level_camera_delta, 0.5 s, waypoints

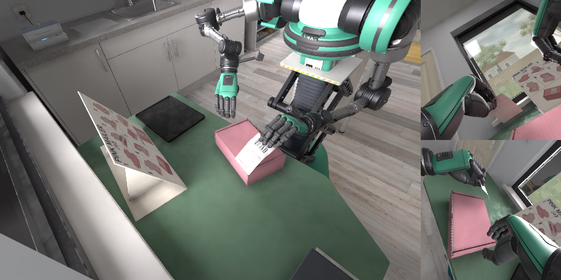R 37 503 641, 1 100 -3, -20 -3 -98, 29, tips 15 25 124, 21 69 125, 4 69 125, -12 70 122, -27 72 109. L 122 481 458, -79 39 -47, 35 92 16, 0, tips 16 -42 124, 22 -54 125, 4 -53 125, -12 -49 120, -27 -51 109. Base. Camera 643, -6 71 70, 100 9 0

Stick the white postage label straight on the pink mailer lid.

R464503523495459501499t500500500i500500500m500499500r499500500l500500500 L463504587499508501500t501492497i499507497m501505497r500500500l500500500 B500500500
